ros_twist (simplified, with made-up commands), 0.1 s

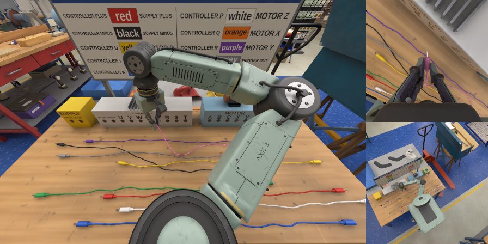R 577 113 115, 2 2 -100, 64 -77 0, 12. Base. Head 0 46. Camera 236 0 477, 69 0 -72, 0 -100 0

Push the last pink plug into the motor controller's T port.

twist: {linear: {x: -0.015, y: -0.141, z: 0.000}, angular: {x: 0.04, y: 0.03, z: -0.66}}
gripper: {position: 0.000}
cmd_vel: {linear: {x: 0.000, y: 0.000}, angular: {z: 0.00}}
head: {pan: 0.00, tilt: 0.00}
